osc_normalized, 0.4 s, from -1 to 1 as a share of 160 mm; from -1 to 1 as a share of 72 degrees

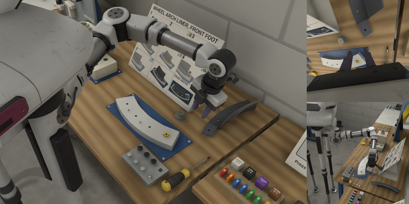R 581 -317 121, 9 21 -97, -38 -89 -23, 34. Base. Camera -156 -528 814, 67 35 -66, 46 -89 0

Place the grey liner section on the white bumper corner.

[0.385, -0.429, 0.077, 0.146, -0.062, -0.004, 0.39, 0.000, 0.000, 0.000]
